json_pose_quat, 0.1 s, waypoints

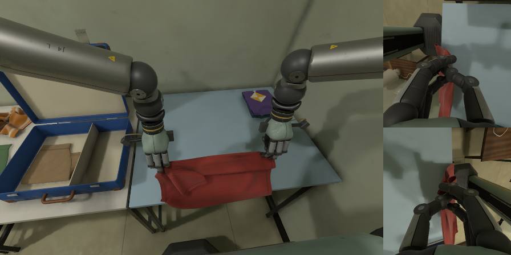R 408 -319 932, -25 0 -97, -97 0 25, 0, tips 0 2 140, 23 -6 141, 0 12 149, -23 -3 143. L 408 61 932, -24 1 -97, 97 0 -24, 0, tips 0 -4 140, 23 8 141, 0 -13 150, -23 7 142. Base. Head -7 49. Camera 132 -11 1425, 65 -8 -75, -12 -99 0
{"right": {"position": [0.408, -0.319, 0.932], "rotation": [0.090, 0.702, -0.701, -0.091], "gripper": 0.000, "thumb": [0.000, 0.002, 0.140], "index": [0.023, -0.006, 0.141], "middle": [0.000, 0.012, 0.149], "ring": [-0.023, -0.003, 0.143]}, "left": {"position": [0.408, 0.061, 0.932], "rotation": [0.089, -0.703, -0.700, 0.085], "gripper": 0.000, "thumb": [0.000, -0.004, 0.140], "index": [0.023, 0.008, 0.141], "middle": [0.000, -0.013, 0.150], "ring": [-0.023, 0.007, 0.142]}, "base": [0.000, 0.000, 0.000], "head": [-0.120, 0.851]}

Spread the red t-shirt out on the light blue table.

{"right": {"position": [0.418, -0.319, 0.928], "rotation": [0.070, 0.703, -0.704, -0.074], "thumb": [0.000, 0.014, 0.133], "middle": [0.000, -0.007, 0.140], "ring": [-0.023, -0.006, 0.141]}, "left": {"position": [0.419, 0.061, 0.928], "rotation": [0.066, -0.704, -0.704, 0.067], "thumb": [0.000, -0.017, 0.132], "middle": [0.000, 0.010, 0.140], "ring": [-0.023, 0.007, 0.141]}, "head": [-0.119, 0.849]}
